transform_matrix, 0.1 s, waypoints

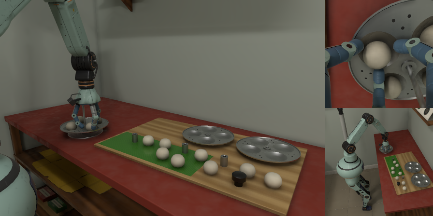R 422 247 52, -1 -1 -100, 17 98 -1, 47, tips 0 -32 146, 27 15 146, -27 16 147. Base. Camera -65 -573 362, 72 64 -26, 66 -75 -1
matrix: -0.985 0.173 -0.005 0.422 0.173 0.985 -0.010 0.247 0.003 -0.011 -1.000 0.052; gripper: 0.047; thumb: 0.000 -0.032 0.146; index: 0.027 0.015 0.146; middle: -0.027 0.016 0.147
base: 0.000 0.000 0.000

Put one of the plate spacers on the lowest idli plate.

matrix: -0.985 0.173 -0.002 0.424 0.173 0.985 -0.001 0.242 0.002 -0.001 -1.000 0.074; gripper: 0.038; thumb: 0.000 -0.027 0.147; index: 0.023 0.013 0.147; middle: -0.023 0.013 0.147
